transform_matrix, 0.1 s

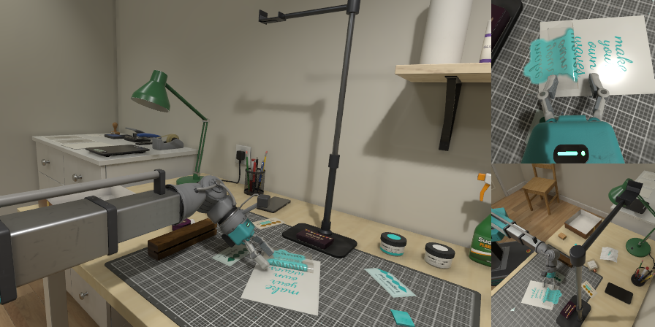R 508 -632 21, -27 -71 -65, -93 36 0, 47. Camera -86 -504 358, 97 -11 -20, -10 -99 6
matrix: -0.232 -0.934 -0.273 0.508 -0.609 0.358 -0.708 -0.632 0.759 0.001 -0.652 0.021; gripper: 0.047

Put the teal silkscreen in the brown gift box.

matrix: -0.235 -0.934 -0.270 0.508 -0.621 0.358 -0.697 -0.632 0.748 0.004 -0.664 0.019
